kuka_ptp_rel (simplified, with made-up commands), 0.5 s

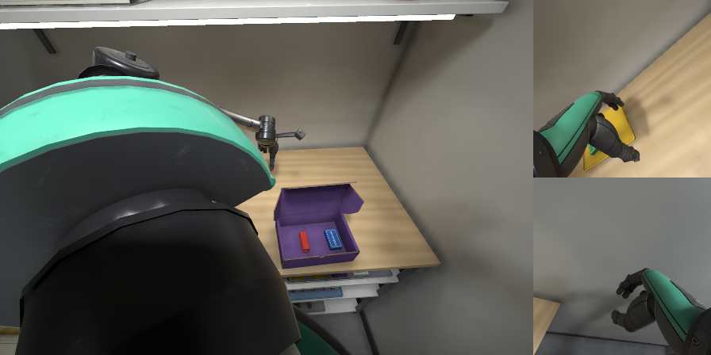R joints 116 13 -92 101 72 -115 119, 443 -5 476, 19 -10 -98, 74 -64 21, 31, tips 15 24 124, 24 70 126, 6 70 125, -10 40 66, -21 39 59. L joints 64 96 -95 104 40 -51 93, 360 580 141, 1 0 -100, -54 -84 0, 88, tips 15 5 125, 24 -98 125, 6 -99 126, -10 -40 66, -22 -39 59. Torso joints 406. Base. Head 60 45. Camera 44 71 647, 35 61 -71, 86 -50 -1

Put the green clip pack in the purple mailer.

R: PTP_REL {A1 0.02, A2 -0.05, A3 0.03, A4 0.03, A5 0.04, A6 -0.06, A7 0.07}
R: GRIP(30.9)
L: PTP_REL {A1 -5.66, A2 4.02, A3 -4.88, A4 -12.33, A5 2.93, A6 13.90, A7 2.14}
L: GRIP(87.9)
